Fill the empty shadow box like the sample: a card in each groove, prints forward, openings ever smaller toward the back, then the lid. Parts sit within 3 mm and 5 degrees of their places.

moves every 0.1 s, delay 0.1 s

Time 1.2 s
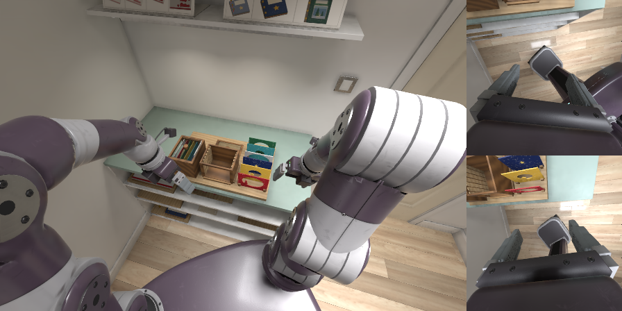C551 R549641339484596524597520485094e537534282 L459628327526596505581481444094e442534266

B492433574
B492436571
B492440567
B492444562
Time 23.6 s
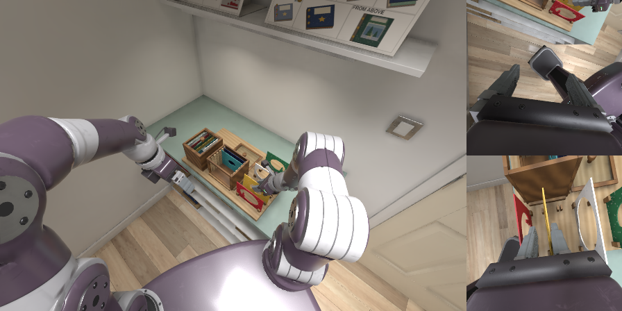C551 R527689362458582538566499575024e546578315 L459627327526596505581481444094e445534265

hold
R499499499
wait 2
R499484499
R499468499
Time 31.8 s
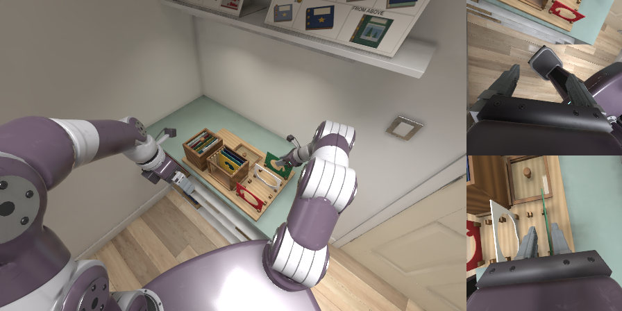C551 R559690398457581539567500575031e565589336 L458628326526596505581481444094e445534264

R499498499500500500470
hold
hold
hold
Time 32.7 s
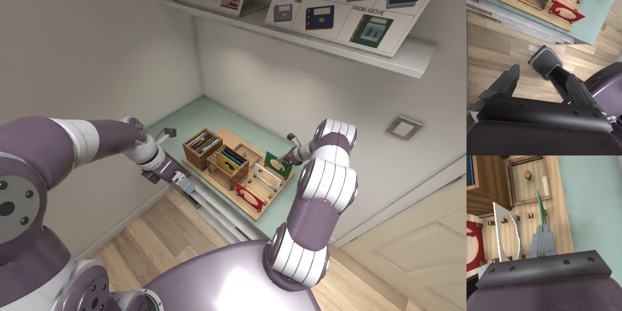C551 R559686398457581539567500575001e565587336 L458628326526596505581481444094e445534264

R499449498
R500445499
R498446499500499500500
R487452499
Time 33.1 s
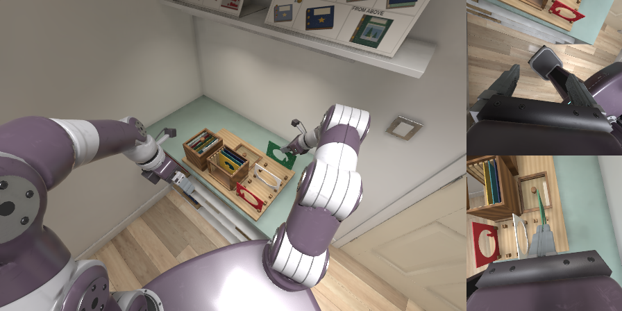C551 R559665398457581540567499574001e563572331 L459628326526596505581481444094e445534265

R473461498499499500500
R460476497499500499500
R451490496499500499500
R447497496499499499500
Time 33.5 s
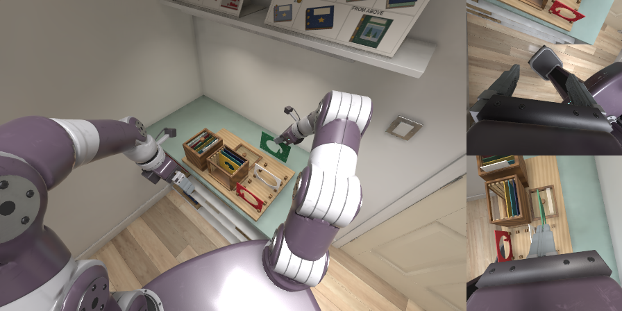C551 R545651397458582539567499574001e554560325 L458628327526596505581481444094e445534265

R447497496499499499500
R447497496499500499500
R447498496499500499500
R446498496499500499500
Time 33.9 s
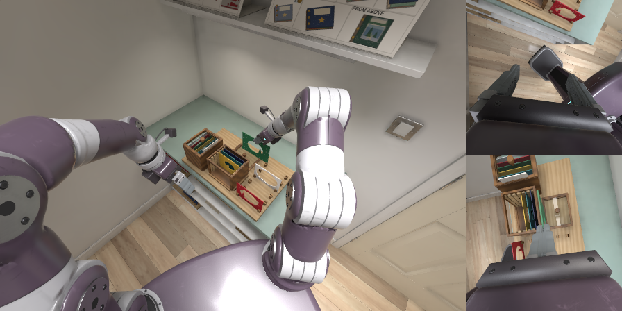C551 R523651396459584537566499575001e542556324 L459628327526596505581481444094e445534265

R447498496499500499500
R449500496499500499500
R453502496
R465506496499499500500
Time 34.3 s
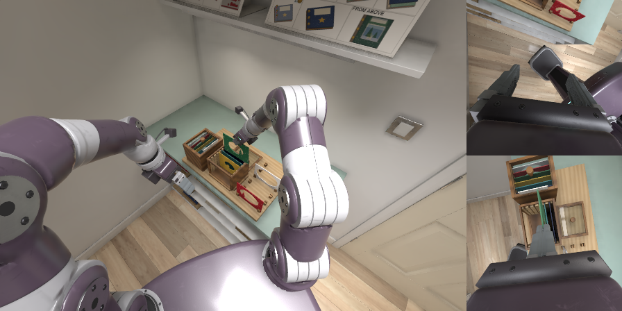C551 R500651395461585536567499575001e531555324 L459628327526596505581481444094e445534265

R478509497
R489507498
R496504499
R499501499501500500500
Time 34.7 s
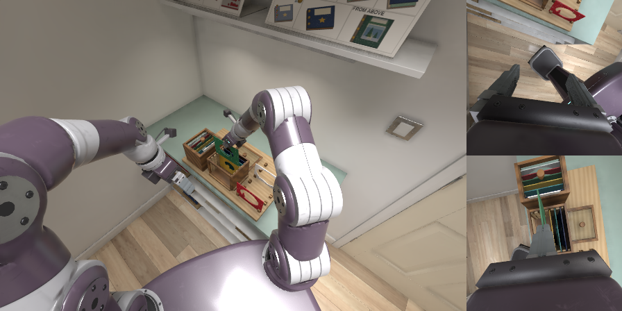C551 R492655394461585535566500575001e525557325 L459628326526596505581481444094e446534264

hold
hold
hold
R500500499
hold
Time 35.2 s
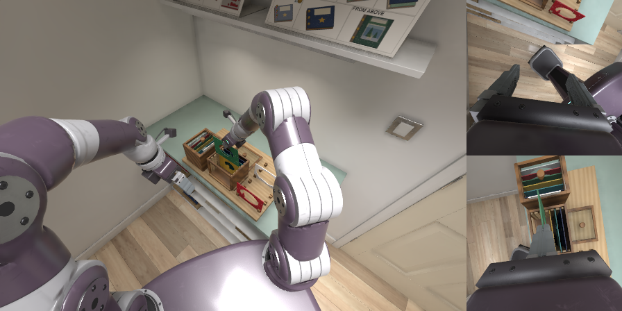C551 R492655394461585535566499575001e524558325 L459628326526596505581481444094e445534265

R500499498
hold
R500500499
R500504499499500500500
R500507499
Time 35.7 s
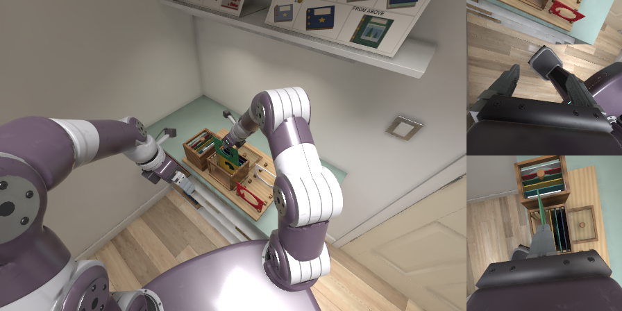C551 R491655394461585535566499575001e524558325 L459628326526596505581481444094e445534265

R499508499
R499508499501500501500
R501511497503500504500
R504517495504500505500
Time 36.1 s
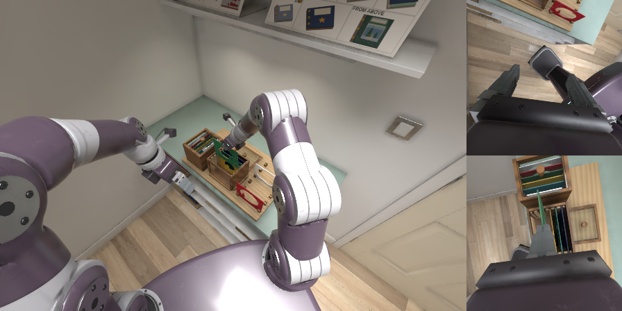C551 R491659394461585535566500575001e524560327 L459628326526596505581481444094e445534264

R504526495503500504500
R502534496502500502500
R501540498
R500541498
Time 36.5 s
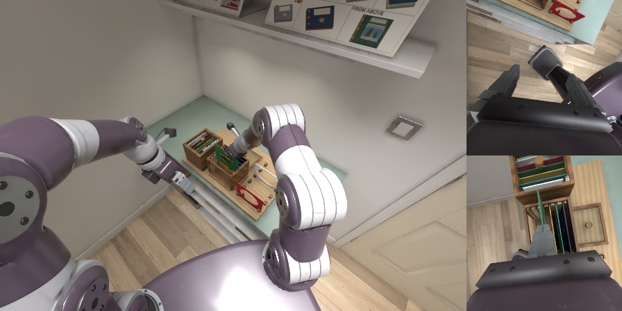C551 R492670393456581539566500575001e525570328 L459628327526596505581481444094e445534265

R500534498
R500526498
R500516497
R500508498
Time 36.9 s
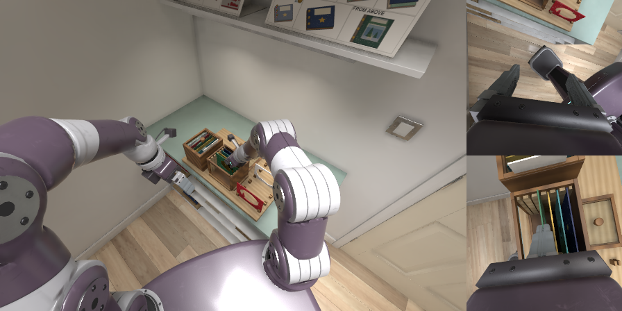C551 R493686393456581539566500575001e525583331 L459628326526596505581481444094e445534264

hold
R500500498500500500510
R500499498500500500507
hold
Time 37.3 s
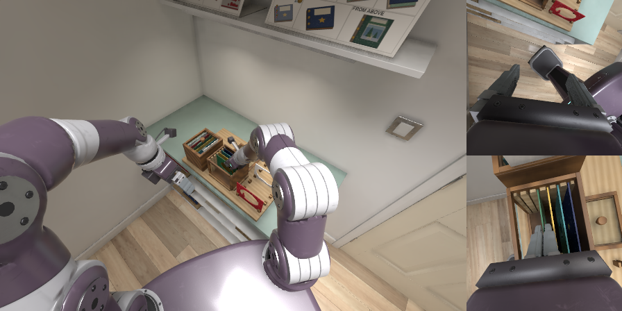C551 R493688393456581539566500575011e525585331 L459628326526596505581481444094e445534264

hold
hold
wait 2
R500485499
R501471496500500500505
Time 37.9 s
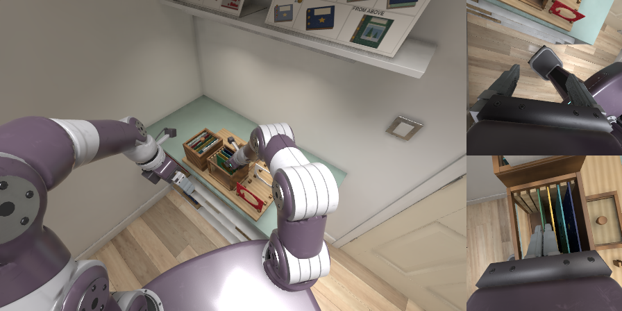C551 R493688393456581539566500575007e525585331 L459628326526596505581481444094e445534264

R509469484
R518475471500500500506
R525486461
R529495455499500499506
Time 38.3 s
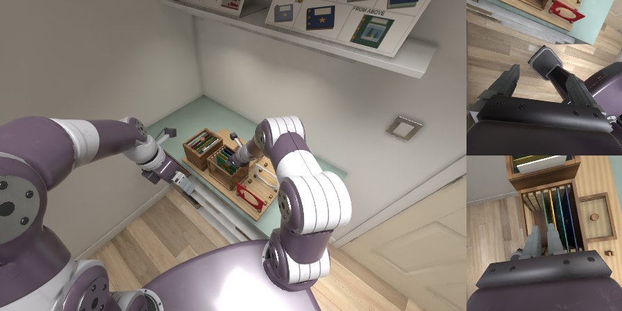C551 R497677387456581539566500575018e528574324 L459628326526596505581481444094e446534264

R530500453
R530502453499500499505
R530504453e515491479 Le501500500
R527507456e515493488
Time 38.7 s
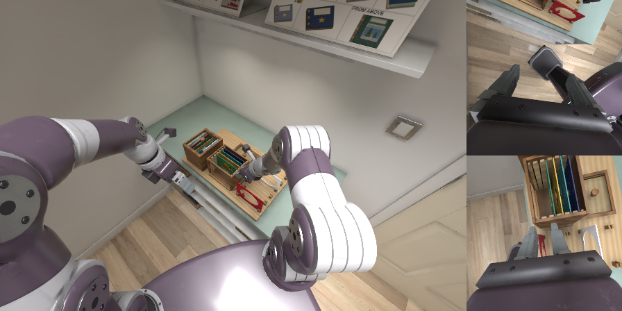C551 R509676368457581539567499574029e535569310 L459628327526596505581481444094e445534265

R520512467e512500497
R513515479e509507504
R507513488e505507506
R503507494e503503506
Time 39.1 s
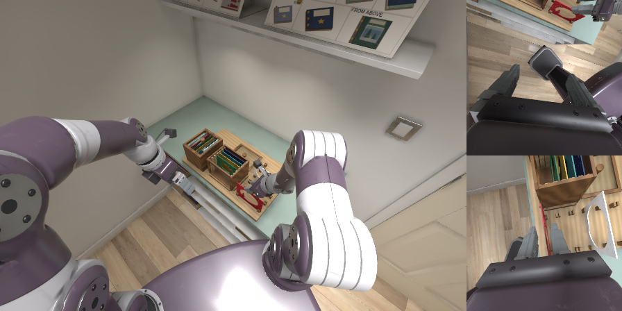C551 R519681354457581539567499575029e540569308 L459628327526596505581481444094e445534266

Re501500506 Le500500501
R500500499
hold
Re501499505 Le500501500
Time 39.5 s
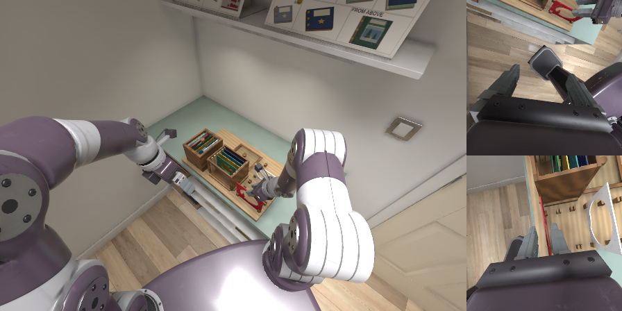C551 R519683353458582539567499575029e541570310 L459629327526596505581481444094e445534265

hold
hold
hold
hold
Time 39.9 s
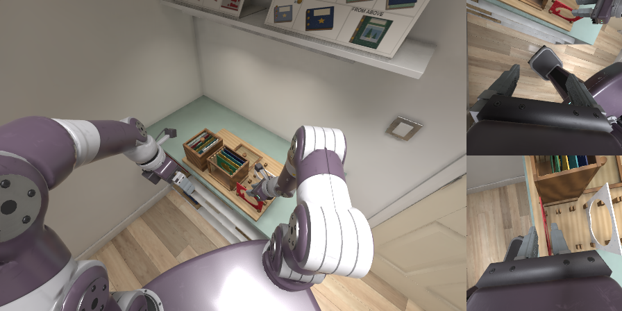C551 R519683353458582539567499575029e541569311 L459628327526596505581481444094e445534265

R499508499
R499516499500499500500
R500518500
R501514500
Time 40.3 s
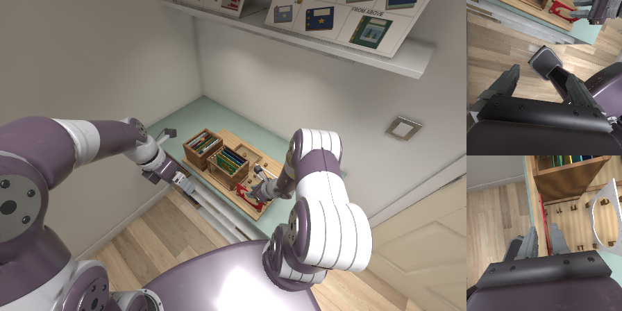C551 R519688353457582538566499575029e541573313 L459628327526596505581481444094e445534265

R500507499
hold
hold
R500499499501500499471
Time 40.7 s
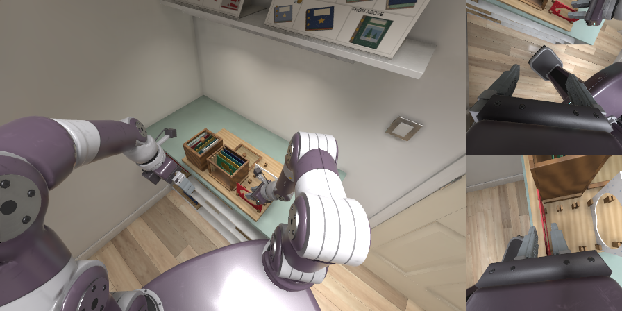C551 R519691353457582538566499575029e542576314 L459628327526596505581481444094e445534265

hold
R500499499500500500500
hold
hold
